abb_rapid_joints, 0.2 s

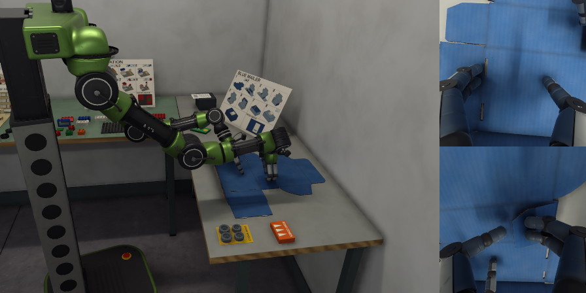R joints 8 42 56 43 -91 100, 716 -220 819, 2 6 -100, -24 -97 -6, 26, tips 0 -18 127, 12 25 129, -12 25 130. L joints -24 26 80 34 -77 93, 648 -87 820, 42 -7 -90, -23 -97 -3, 99, tips 0 58 145, 12 -57 147, -12 -60 145. Torso joints 540. Base. Camera -28 -1274 1613, 39 80 -46, 91 -42 4
T_ROB_R: MoveAbsJ [7.5,41.6,56.2,43.3,-91.2,100.0], vmax, fine, tool0;
T_ROB_R: g_MoveTo 25.7;
T_ROB_R: Set_thumb [0.0,-17.7,127.3];
T_ROB_R: Set_index [11.5,25.1,129.4];
T_ROB_R: Set_middle [-11.5,25.1,129.6];
T_ROB_L: MoveAbsJ [-24.5,26.4,80.2,33.9,-77.4,93.0], vmax, fine, tool0;
T_ROB_L: g_MoveTo 99.2;
T_ROB_L: Set_thumb [0.0,57.8,145.3];
T_ROB_L: Set_index [11.5,-56.7,147.0];
T_ROB_L: Set_middle [-11.5,-60.3,144.8];
Set_torso [539.7];
Set_base [0.0,0.0,0.0];

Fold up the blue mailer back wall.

T_ROB_R: MoveAbsJ [8.2,41.8,59.0,39.5,-94.2,101.6], vmax, fine, tool0;
T_ROB_R: g_MoveTo 19.7;
T_ROB_R: Set_thumb [0.0,-14.3,126.4];
T_ROB_R: Set_index [11.5,21.2,128.4];
T_ROB_R: Set_middle [-11.5,22.6,128.9];
T_ROB_L: MoveAbsJ [-24.7,26.4,77.1,33.3,-76.2,91.5], vmax, fine, tool0;
T_ROB_L: g_MoveTo 98.2;
T_ROB_L: Set_thumb [0.0,58.2,146.0];
T_ROB_L: Set_index [11.5,-57.1,147.0];
T_ROB_L: Set_middle [-11.5,-56.7,147.3];
Set_torso [538.3];
